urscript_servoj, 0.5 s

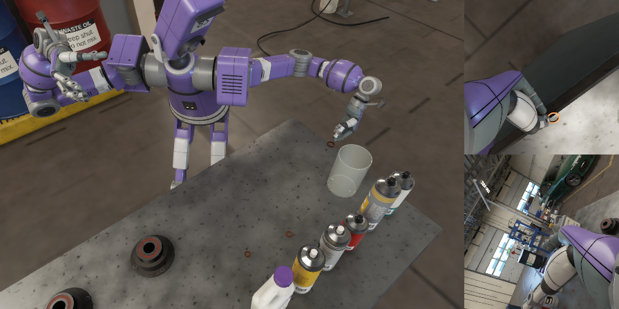R joints 98 57 -10 130 -94 66 -52, 401 -117 1401, 15 99 8, 98 -13 -18, 96, tips 15 -12 123, 21 106 124, 4 106 125, -13 107 122. L joints -45 41 85 83 109 -99 80, 120 581 962, 64 -68 -35, 20 -29 93, 0, tips 16 -37 122, 17 -54 123, 6 -44 73, -10 -40 65. Torso joints 415. Camera 984 292 1843, -64 -8 -77, -12 99 0
servoj([1.7142, 0.9962, -0.1700, 2.2695, -1.6324, 1.1433, -0.9029]) # right
rq_move(0) # right
set_thumb([0.015, -0.012, 0.123]) # right
set_index([0.021, 0.106, 0.124]) # right
set_middle([0.004, 0.106, 0.125]) # right
set_ring([-0.013, 0.107, 0.122]) # right
servoj([-0.7859, 0.7243, 1.4775, 1.4529, 1.8961, -1.7233, 1.3967]) # left
rq_move(255) # left
set_thumb([0.016, -0.037, 0.122]) # left
set_index([0.017, -0.054, 0.123]) # left
set_middle([0.006, -0.044, 0.073]) # left
set_ring([-0.010, -0.040, 0.065]) # left
set_torso([0.415])

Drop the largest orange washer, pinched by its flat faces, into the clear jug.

servoj([-0.7801, 0.7269, 1.4488, 1.4493, 1.9061, -1.7154, 1.4617]) # left
rq_move(239) # left
set_thumb([0.015, -0.031, 0.124]) # left
set_index([0.016, -0.063, 0.125]) # left
set_middle([0.006, -0.044, 0.074]) # left
